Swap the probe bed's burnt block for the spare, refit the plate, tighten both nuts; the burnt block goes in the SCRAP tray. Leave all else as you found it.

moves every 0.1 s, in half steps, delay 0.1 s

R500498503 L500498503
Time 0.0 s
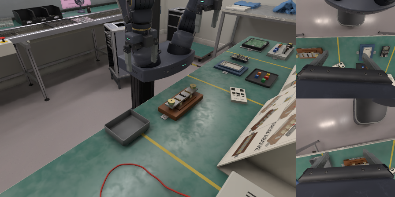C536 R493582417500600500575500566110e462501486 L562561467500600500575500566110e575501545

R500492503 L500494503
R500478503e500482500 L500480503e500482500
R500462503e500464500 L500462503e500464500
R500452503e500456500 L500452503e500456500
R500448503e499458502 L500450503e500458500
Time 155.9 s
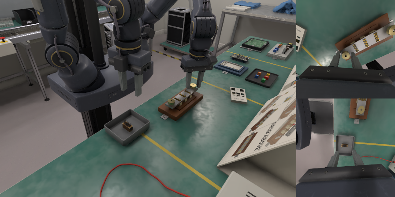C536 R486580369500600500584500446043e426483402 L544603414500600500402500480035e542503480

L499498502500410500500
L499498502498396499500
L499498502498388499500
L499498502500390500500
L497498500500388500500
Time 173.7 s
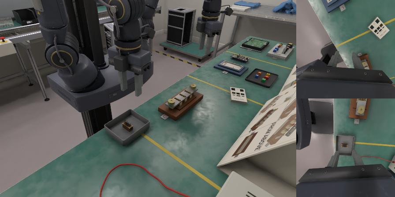C536 R486580369500600500584500446043e426483402 L559579449500600500529500404042e516488506

hold
hold
hold
hold
hold
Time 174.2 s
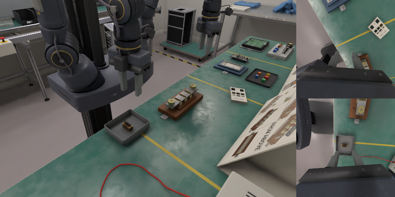C536 R486580369500600500584500446043e426483402 L559579449500600500529500404042e516488506

done
